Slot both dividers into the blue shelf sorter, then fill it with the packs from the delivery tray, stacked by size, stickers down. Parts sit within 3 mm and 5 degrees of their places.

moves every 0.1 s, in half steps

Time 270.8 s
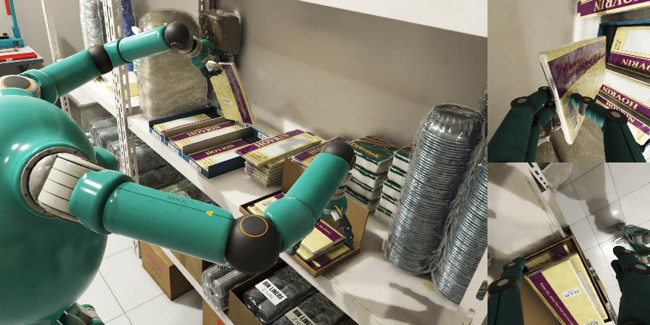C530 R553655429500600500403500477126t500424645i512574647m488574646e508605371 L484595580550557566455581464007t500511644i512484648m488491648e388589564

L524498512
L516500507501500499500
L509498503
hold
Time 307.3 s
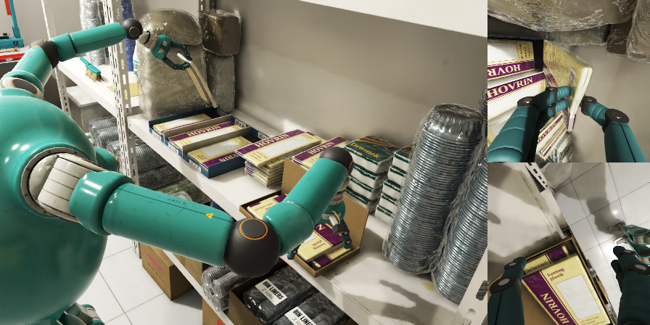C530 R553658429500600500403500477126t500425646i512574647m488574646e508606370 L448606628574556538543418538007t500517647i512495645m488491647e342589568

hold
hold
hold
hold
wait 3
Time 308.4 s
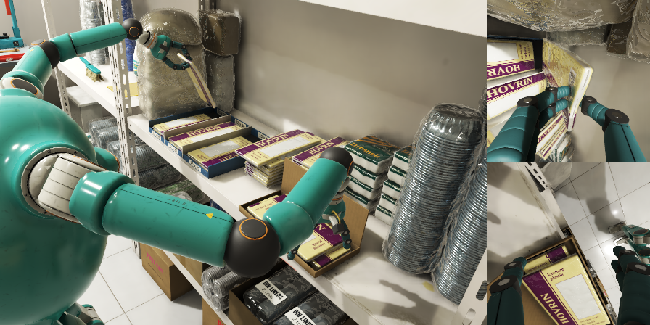C530 R553658429500600500403500477126t500425646i512574646m488574646e508606370 L448606628574556538543418538007t500517647i512494645m488491647e342589568

hold
hold
hold
hold
hold
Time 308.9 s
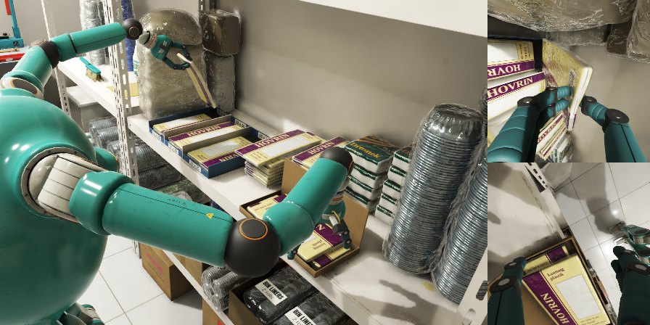C530 R553658429500600500403500477126t500425646i512574647m488574646e508606370 L448606628574556538543418538007t500517647i512494645m488491647e342589568

hold
hold
hold
hold
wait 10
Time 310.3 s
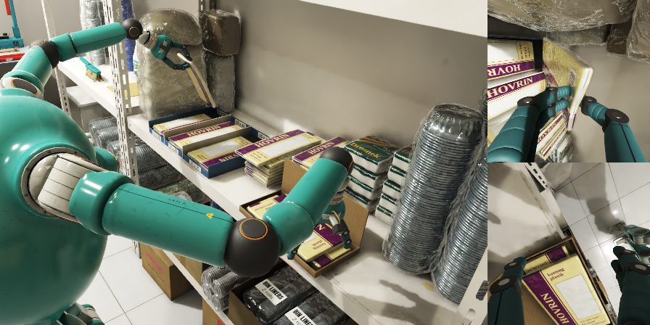C530 R553658429500600500403500477126t500425646i512574647m488574646e508606370 L448606628574556538543418538007t500517647i512494645m488491647e342589568

hold
hold
hold
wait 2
L500500497
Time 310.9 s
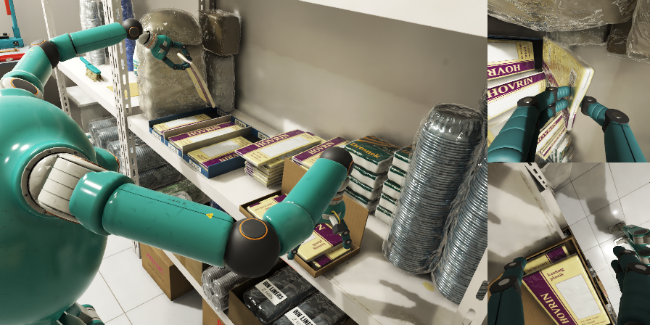C530 R553658429500600500403500477126t500425646i512574646m488574646e508606370 L448606627574556538543418538007t500517647i512495645m488491647e342589568

L503504494
L503508491
L505512489500498500500
L505512486
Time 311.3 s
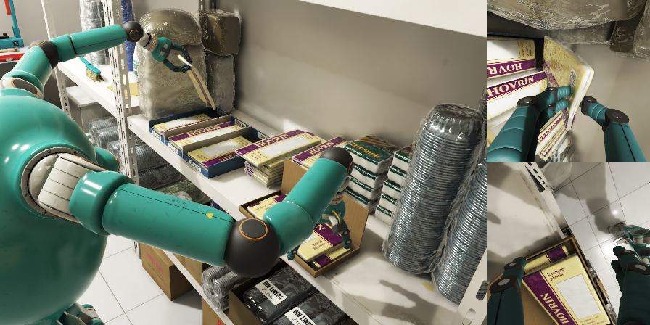C530 R553658429500600500403500477126t500425646i512574647m488574646e508606370 L448608626573557538543418539007t500517647i512495645m488491647e341590568

L507512484501496499500
L508514486
L507518487500498500500
L504526490500498500500
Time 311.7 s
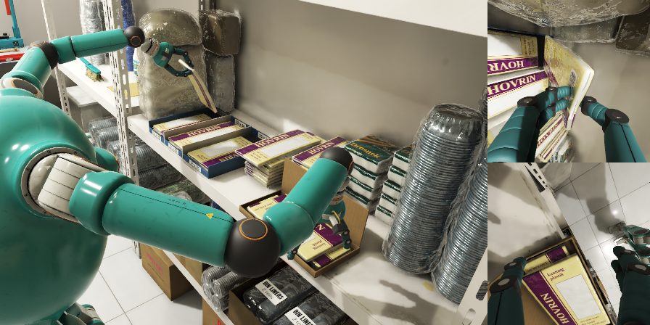C530 R553658429500600500403500477126t500425646i512574646m488574646e508606370 L450612623572556540542418540007t500517647i512495645m488491647e341590568

L500536489500498500500
L488546486
L474554481497500500500
L457562476493500502500
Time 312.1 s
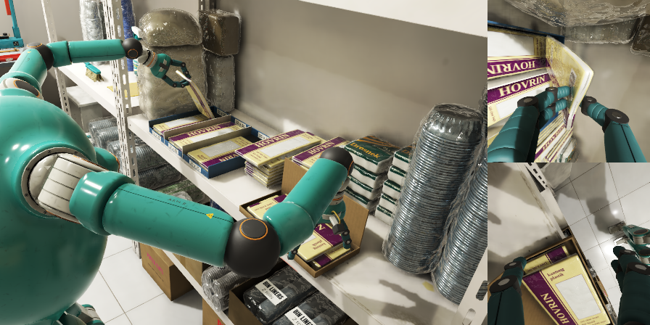C530 R553658430500600500403500477126t500425646i512574646m488574646e508606370 L446622619572557539542419541007t500517647i512495645m488491647e337592568

L445566470492500503500
L441576469490500505500
L447580472489500503500
L453584477489500503500
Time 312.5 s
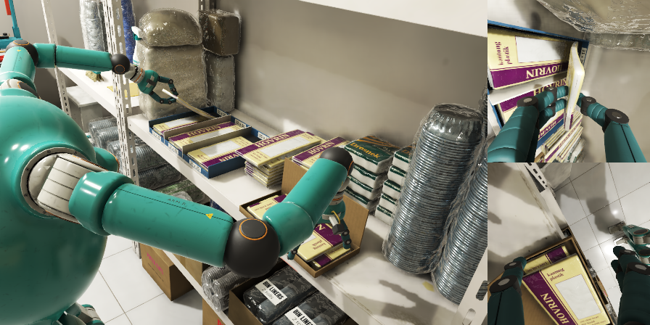C530 R553658429500600500403500477126t500425646i512574646m488574646e508606370 L434639613570562535543423547006t500515646i512493646m488490648e327589564

L459586483487500505500
L467582488490500505500
L476578494492498503500
L484568496492498503500e509516505
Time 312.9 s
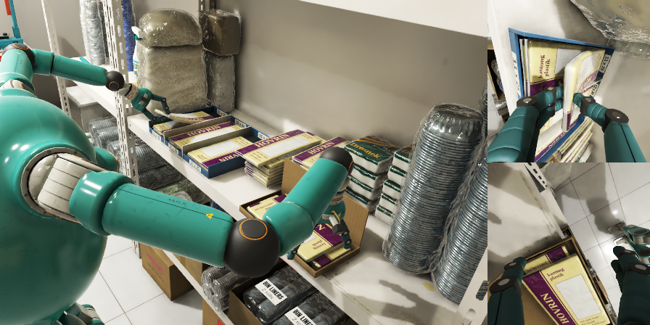C530 R553658429500600500403500477126t500425646i512574647m488574646e508606370 L428656610569566531545428553006t500514645i512492647m488489648e324592563

L490554499493500502500
L494538500496500502500
L494528500
L497512503497500503500
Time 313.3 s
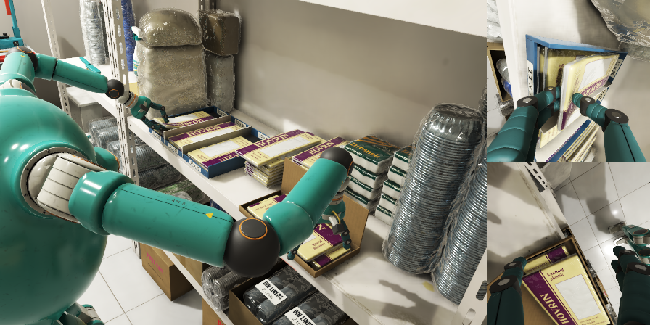C530 R553658429500600500403500477126t500425646i512574646m488574646e508606370 L426663610568567529545430555006t500513645i512492647m488487649e325594564

hold
hold
hold
hold
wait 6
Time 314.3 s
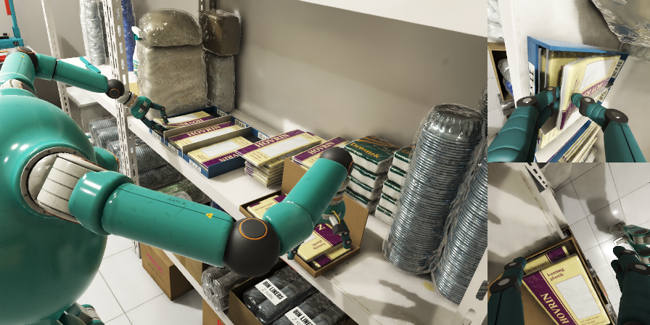C530 R553658429500600500403500477126t500425646i512574646m488574646e508606370 L426664611568568529546431555005t500512644i512491647m488487649e325595564

hold
hold
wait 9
L499500499
L497500497
